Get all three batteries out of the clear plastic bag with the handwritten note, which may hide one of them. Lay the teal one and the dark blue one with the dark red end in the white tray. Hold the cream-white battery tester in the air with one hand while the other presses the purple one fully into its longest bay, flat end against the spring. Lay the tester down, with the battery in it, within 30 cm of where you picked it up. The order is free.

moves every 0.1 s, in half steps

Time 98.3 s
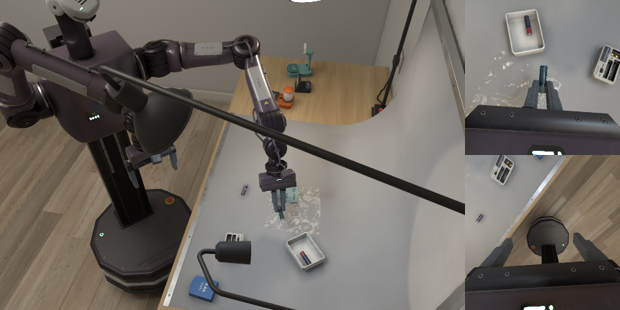C547 R435717432500600500416500446110e358620452 L529770435509588453402499479013e502683536

L563500406498468497500
L556500418496472498500
L544500434496478498500
L531500458496486498500
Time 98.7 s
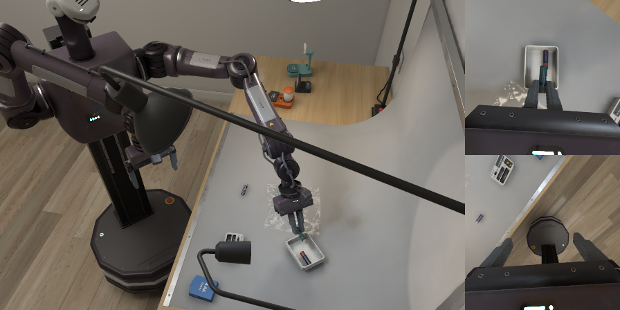C547 R435717432500600500416500446110e358620452 L541770416519587455408499460013e498686514

L521498476499490498500
L508498490
hold
L498498504499500498500
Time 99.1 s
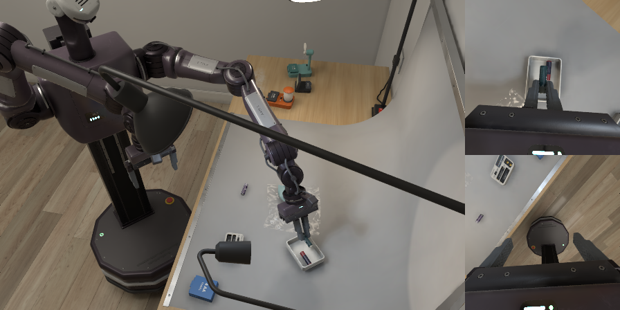C547 R435717432500600500416500446110e358620452 L544770413522587455410500456013e496687508

hold
hold
L499508503
L502520503
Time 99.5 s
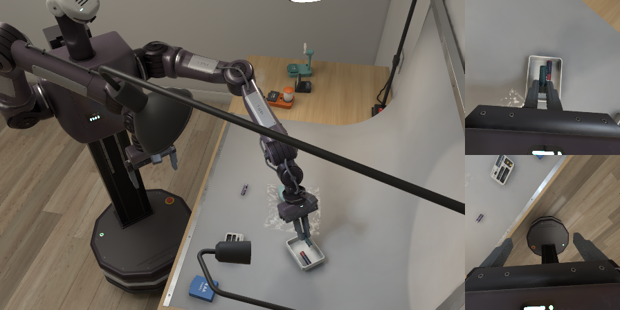C547 R435717432500600500416500446110e358620452 L544771413522586455410500456013e496687509

L504534502
L505544504
L502540503
L499528503
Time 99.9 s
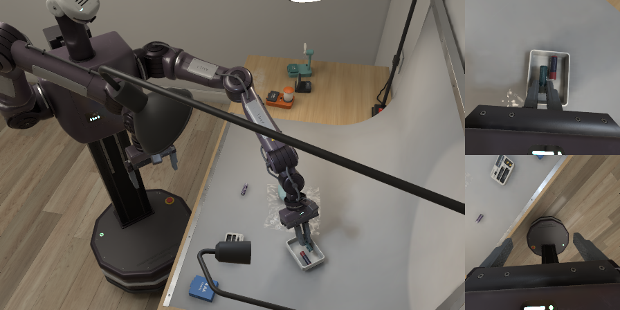C547 R435717432500600501416500446110e358620452 L546780413522587455410500456013e495692506

L497520502
L497516502500500500510
L497508502500500500508
hold
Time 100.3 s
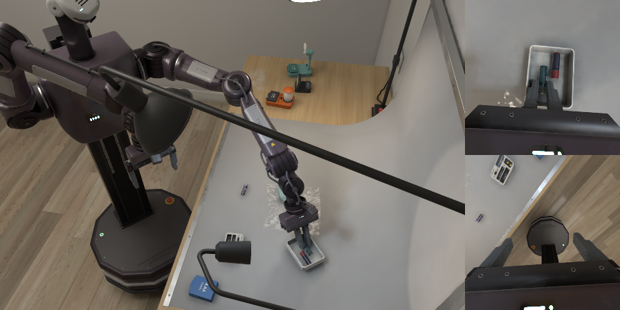C547 R435717432500600500416500446110e358620452 L546784413522587455410500456020e494695505

hold
hold
hold
hold
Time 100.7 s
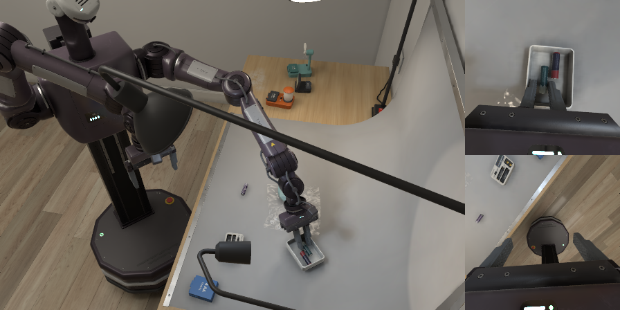C547 R435717432500600500416500446110e358620452 L546784413522587455410500456021e494695505

hold
hold
hold
hold
hold
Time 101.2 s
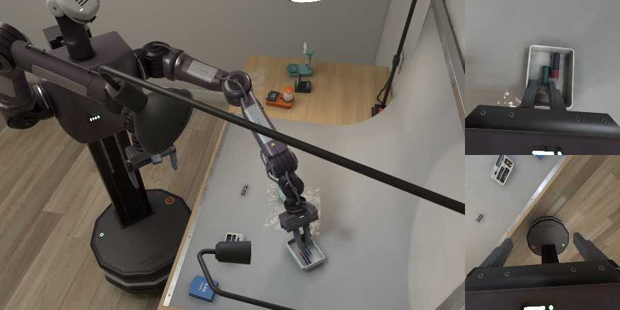C547 R435717432500600501416500446110e358620452 L546784413522587455410500456021e494695505

R502504499500508496500 L495484503
R510512497499516491500 L495468503
R519524493499528487500 L497446502
R529534490500542481500 L492432507500502500515
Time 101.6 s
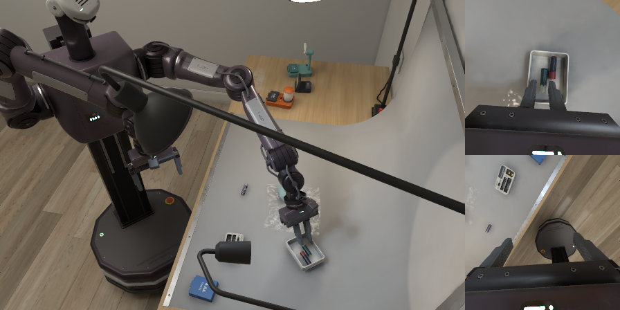C547 R439721431507600500408507461110e358622449 L545776414522586455410500456021e495691507

R536542486502550476500 L478434525498508501500
R540546485504554472500 L459450548497518502500
R543546486508556470500 L448476569496524500500
R543546486509558469500 L438496579494528501500
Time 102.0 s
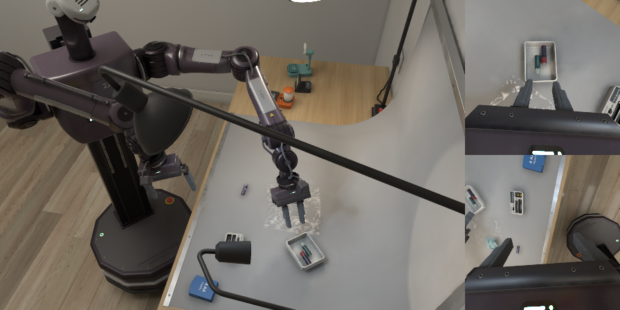C547 R449732428527596497404527503110e359629437 L536768425515585450405498469036e501685525

R542546484512556469500 L433504582492532502500e511496603
R542546484515554467500 L433506582492532502500
R542544484518554468500 L434506581491530501500
R542546484521552469500 L433508582489530502500
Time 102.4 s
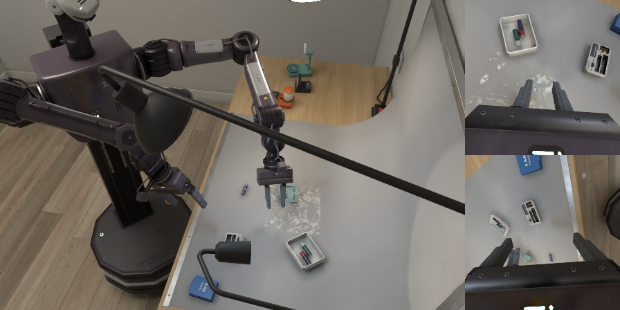C547 R459742424546588493423544545110e361639426 L522769443502582442400497492036e501685548

R542544484524550467500 L434506584488530500500
R541544487526548466500e499588444 L434506584488530500500
R542542484529546466500e496596446 L434506584488530500500
R541544483533544466500e501592460 L436504580487528498500
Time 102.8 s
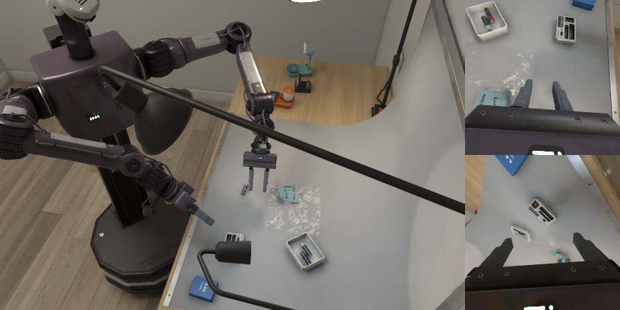C547 R469752421564576491457545578110e361656414 L508770461489576436401498515036e494687570

R542544484535542465500 L441502573487526498500
R540544485535540465500 L447504564488522500500
R540542485538538466500 L463504548491516501500
R540542485539536465500 L477500528496510500500
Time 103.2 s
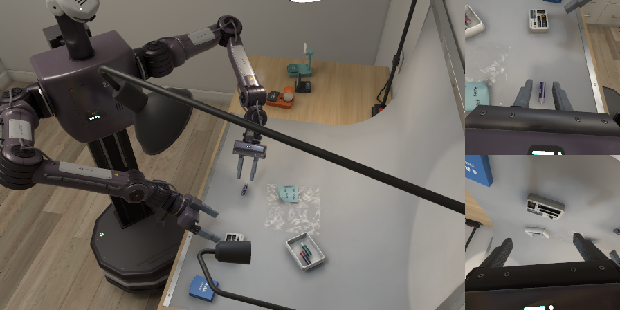C547 R478762417578561488495526596110e361676408 L498771474480571432404500529036e486688584

R538538486538532466500 L488500512
R533534489534524471500
R522522494524516478500
R512510497517510485500
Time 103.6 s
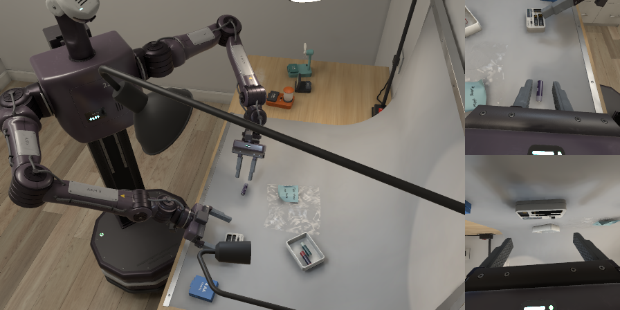C547 R485769415586548486514502599110e362694408 L498771474479571433405500530036e485688585

R504502500
hold
hold
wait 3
R496496500
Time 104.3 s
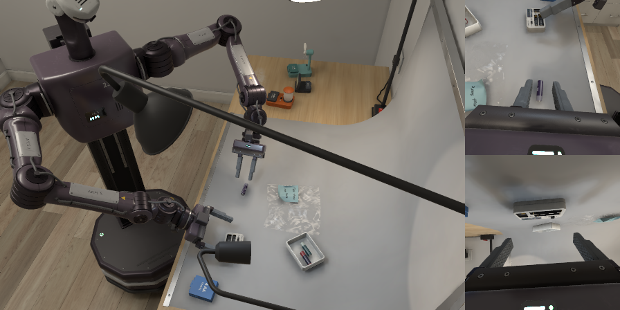C547 R486770415587547487515500599110e362696409 L498771474479571433405500530036e485688585

hold
R496498500 L498500501
hold
hold
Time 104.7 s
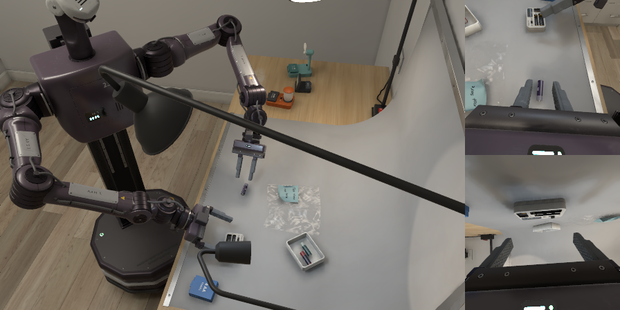C547 R485770415587547487515500599110e361695408 L498772474479571433405500530036e485688584

R498512501 L497508499
R500526500 L499520498
R502536499 L502534499500498500500
R502542499 L501540497
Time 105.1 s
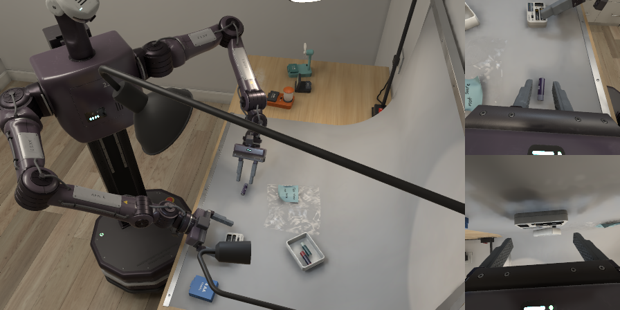C547 R486776414587547487515500599110e363699410 L498778474479571433404500529036e487688582

R500540500 L499538498
R498532501 L500530500
R498524501 L498522501
R498520501 L497516502
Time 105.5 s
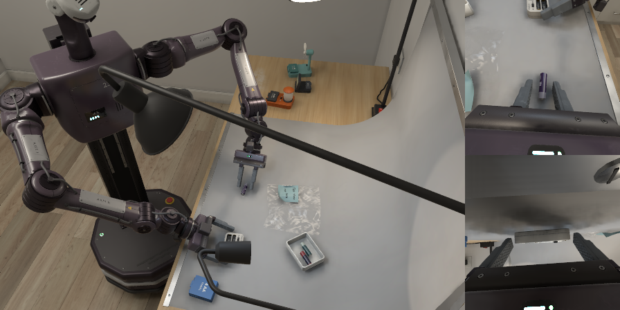C547 R486783414587547487515500599110e365704412 L499784474479571432404500529036e490688578

R496512500e509506507 L497510502
R496502500
hold
R498498501500502500460 L497498499499500498464
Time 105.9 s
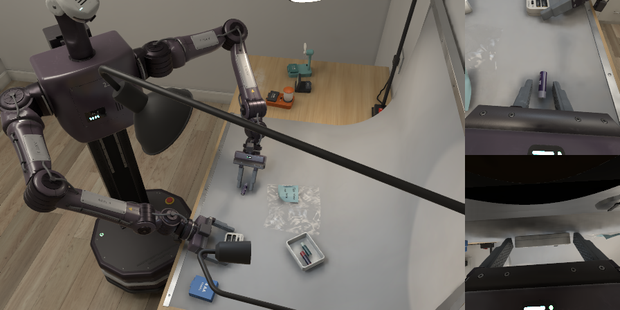C547 R486784414587547486515500599110e366705412 L499785474479571432404500529036e490688577

R498498501500500500460
R498498501502500499460 L498498501
R497498499499500498460
R497498499499500498460
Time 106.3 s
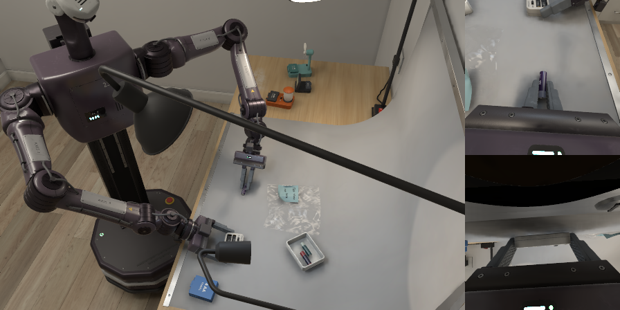C547 R486784414588546486515500599093e365705413 L499785474480571432404501529013e490688578

R497498502500500500490
R497498502500500500490
R497498499500500500490
R497498499
hold
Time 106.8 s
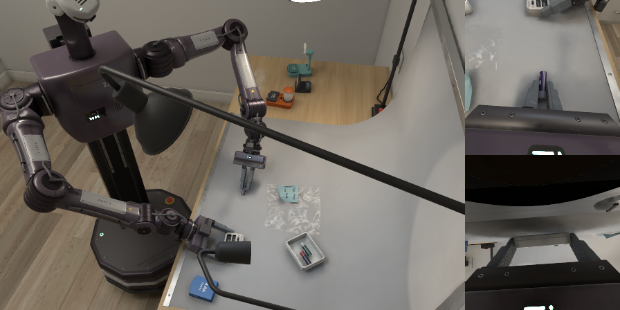C547 R486784414587547486515500599093e365705412 L499785474480571432404501529013e490688578

hold
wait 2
R498490501 L497486499
R498476501 L497472499
R497456502 L498448501
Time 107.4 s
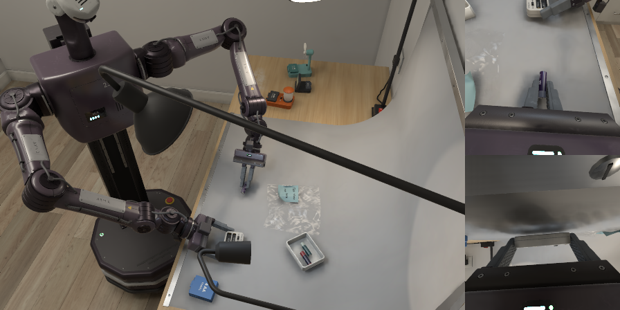C547 R486781414587547486515500599093e365704412 L499781474480571432404501529013e489688579

R491444505 L497428499
R478440518 L490418492501500502500
R464446529500502500500 L482416478
R458458535500504500500 L467428457509496499500
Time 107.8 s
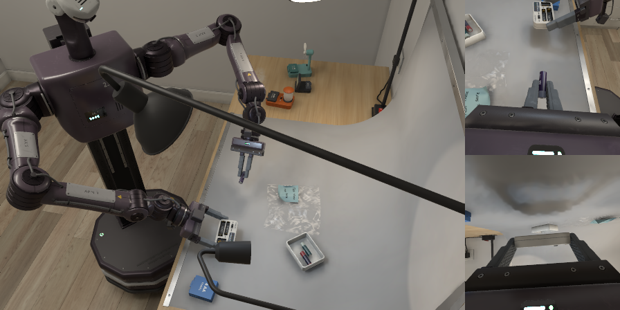C547 R481769419587547485517500599093e359696408 L496764470480571433404500528013e485687584

R456472536500504500500e479476489 L454440439517492497500
R465482528e487488494 L445452423520492495500
R480488517e491494496 L441458417519494493500
R489494509 L441460417517492494500
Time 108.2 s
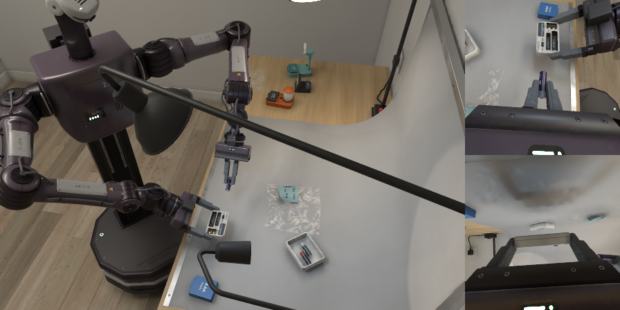C547 R475766424587547484518500598093e355692406 L485754453486581443403500523013e494686570

R495498503 L442466423517492497500e541472378
L452478431514494496500e529470380
L463492438510496497500e517478399
L474510448
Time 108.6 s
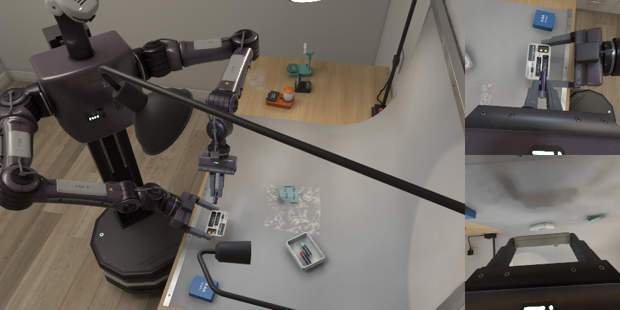C547 R474766424587547484518500598093e355692406 L475750438490587451402500519013e501681545

R498496501499502498500 L483520452500498500500
L488524465
L492518479
L496506489
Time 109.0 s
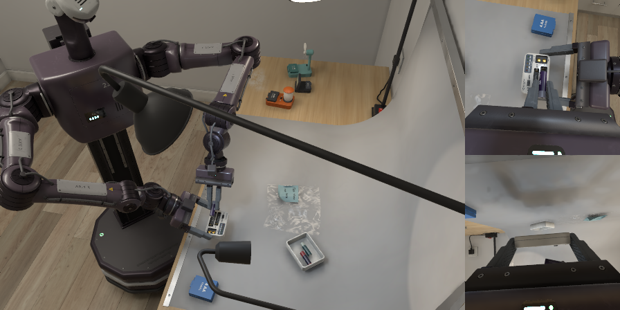C547 R475766424587547483519500598093e355692406 L474755431491586451402500518013e502681536

L496500498
hold
hold
L497508499503502498500
L496516498508502498500
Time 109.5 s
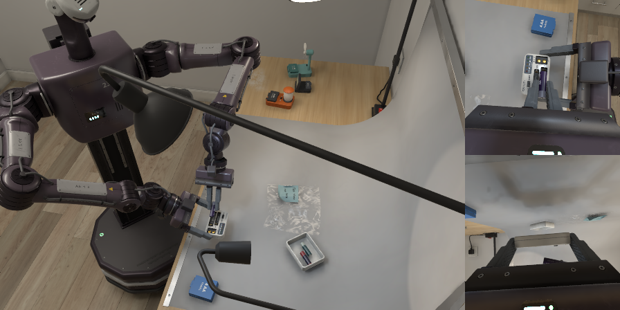C547 R475766424587547483519500598093e355692406 L474756430491587451402500519013e502682534

L495520496508502498500
L493520497
L496516498502500499500
L496512498
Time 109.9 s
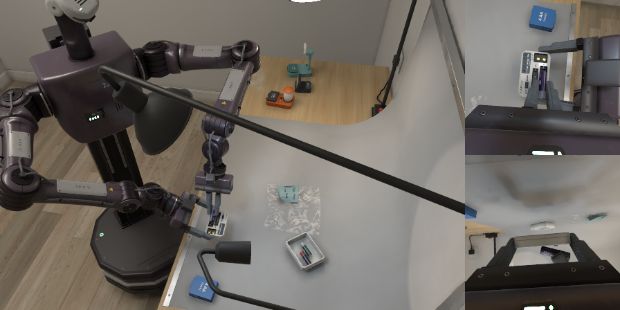C547 R475766424587547483519500598093e355692406 L473760429491589455402500519013e501682530

L495508496498500501500
L496506493496500500510
L497502495497500499509
hold
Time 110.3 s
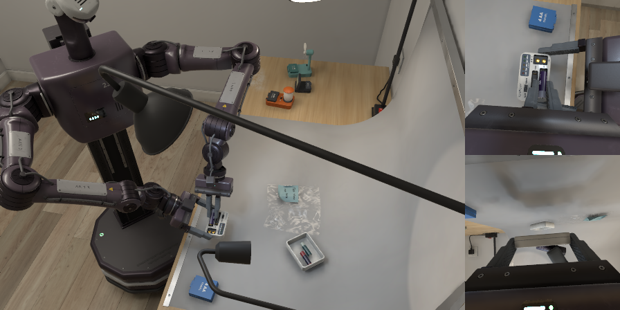C547 R475766424587547483519500598093e355692406 L473762428491588454402500519013e501683530

hold
hold
hold
hold
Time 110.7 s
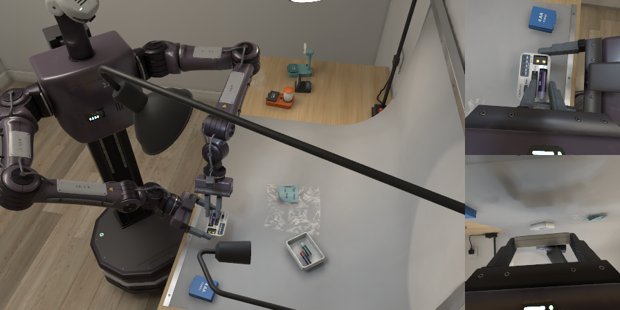C547 R475766424587547483519500598093e355692406 L473762428491588454402500519022e501683529

L500492507494500501500
L501486513483500503500
L502478522471500506500
L505472527465500507500
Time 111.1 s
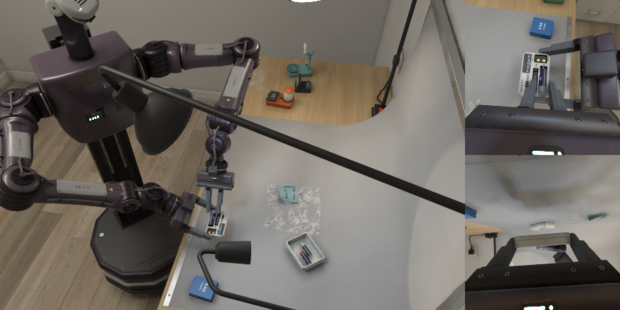C547 R475766424587547483519500598093e355692406 L474759432488579440402500519022e502685540

L505474525471498506500
L501480518479498503478
L497490507489500502500
hold
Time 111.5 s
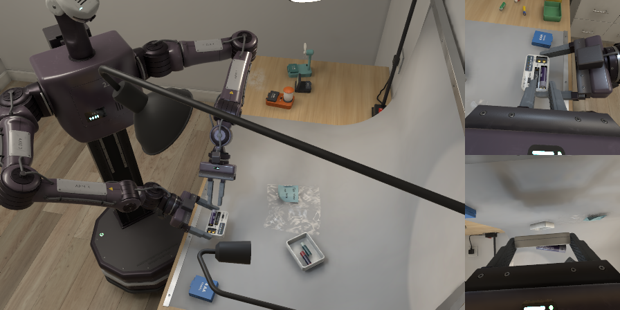C547 R474766424587547483519500598093e355692406 L474756435487571431402500518022e500687554

hold
hold
hold
hold
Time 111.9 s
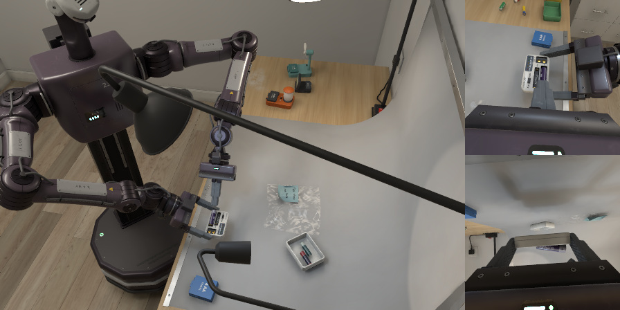C547 R475766424587547483519500598093e355692406 L474756435487571431402500519000e500687554

L498498501
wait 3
L496504498
L497512495
L496514493
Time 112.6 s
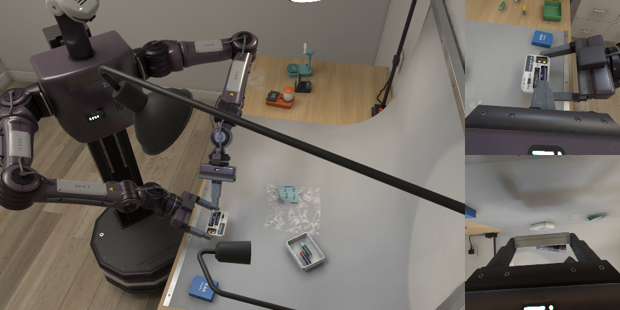C547 R475766424587547483519500598093e355692406 L475757434487571431402500518000e500688553

L495512491
L496510489
L496508489
L495508491
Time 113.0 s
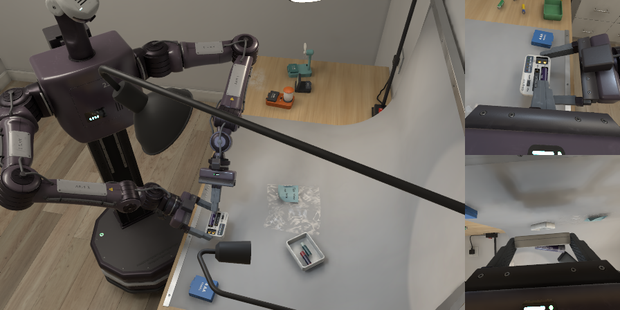C547 R474766424587547483519500598093e355692406 L474759431487571431402500519000e501688550

L495510496
L496514498
L496514498
L496512498
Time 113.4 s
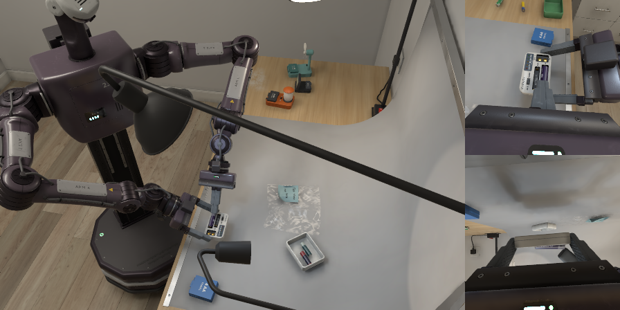C547 R474767423586547482520501598093e355692406 L474762431487571431402500518000e501689549

L495510496
L495508496
L496504498
L497496499
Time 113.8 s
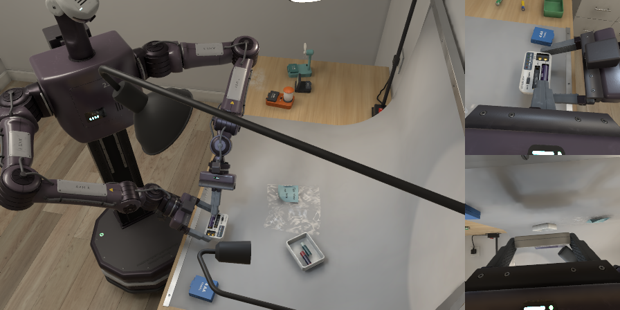C547 R474767423586547482520502598093e355692406 L474763431487571431402500518000e501689549

L497488502
L497480502
L496472505
L499470514
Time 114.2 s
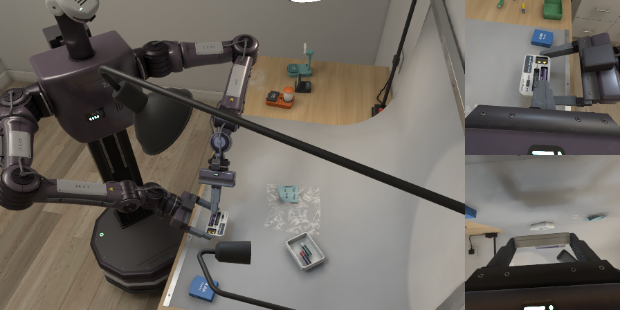C547 R475766424587547483519500598093e355692406 L474759432487571431402500519000e501688551

L502466520
L502468520
L499476517
L499488510
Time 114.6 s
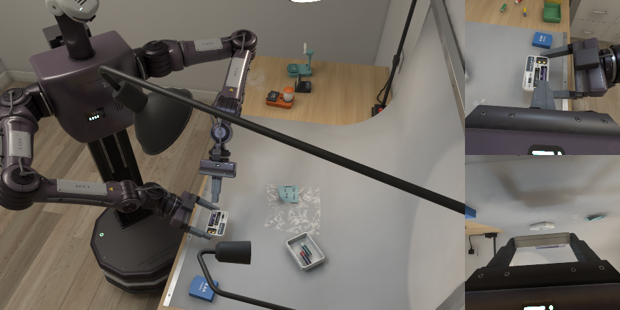C547 R475766424587547483519500598093e355692406 L475753436487571431402500518000e499687556

hold
hold
hold
R504502495 L498492508500500500540
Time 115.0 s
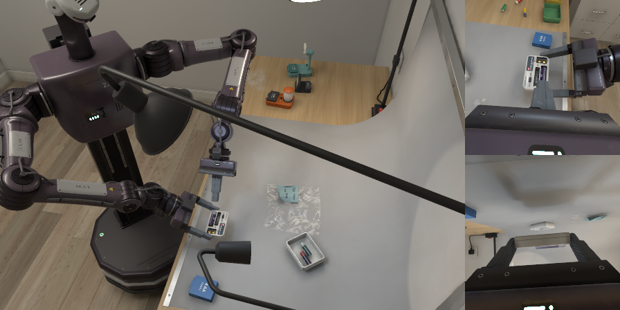C547 R475766424587547483519500598093e355692406 L475753436487571431402500518000e499687557

R512510488500498500500 L500486519500500500540
R524520478 L503476533499500498540
R534530471500496500500 L506468545499500498540
R539534467500496500500 L511460557500500500532
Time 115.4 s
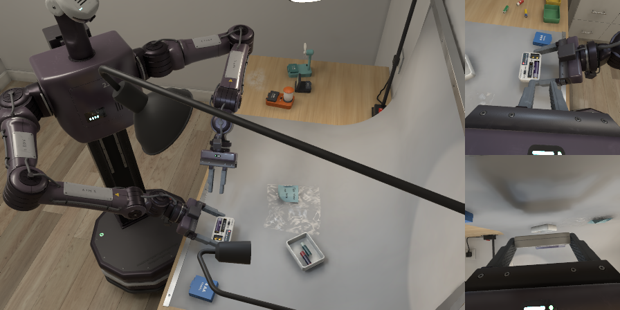C547 R480771419587547485517500599093e359695408 L476748443488571430402501518032e496686565

R534536468500496500500 L509458562
R522536478 L507460559
R509536488 L506464550
R501532497 L504474535
